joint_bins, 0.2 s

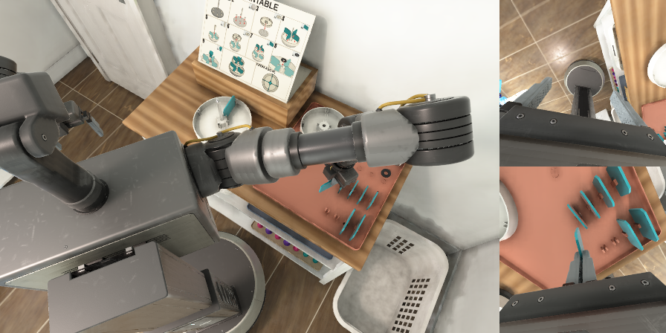R joints 45 130 -101 135 -37 -9 -9, 48 -565 117, 0 0 -100, -99 -12 0, 3. L joints 122 18 -94 131 -74 27 -155, 371 110 312, 0 0 -100, 0 -100 0, 110. Torso joints 754. Base. Camera -242 -226 1003, 44 -11 -89, -35 -93 -6

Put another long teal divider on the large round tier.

119 112 151 128 118 126 180 0 128 128 128 128 128 128 128 255 128 128 128 128
